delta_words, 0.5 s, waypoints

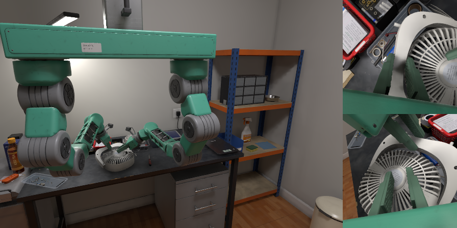R -324 536 1087, -84 54 -1, -1 1 100, 26. L -395 541 1139, 12 87 48, 71 26 -65, 23. Base. Camera 623, 0 27 96, 100 0 0

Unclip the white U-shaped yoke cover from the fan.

R right 2 down 11 near 3 tipright 1 open 1 L right 7 up 19 near 7 tipaway 5 tipleft 5 close 13 B500500500
